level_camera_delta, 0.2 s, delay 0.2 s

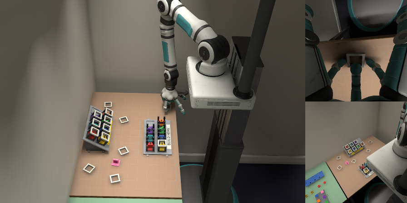R 139 1353 1528, 0 100 0, -86 0 -50, 101, tips 0 -119 127, 111 -36 129, 21 29 147, 12 -17 93, -35 -12 147. Base. Camera 2219, 2 65 76, 100 -3 0

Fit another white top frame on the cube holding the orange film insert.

R500500500500500500496t500500500i500500500m496495501r500500500l507503500 B500500500
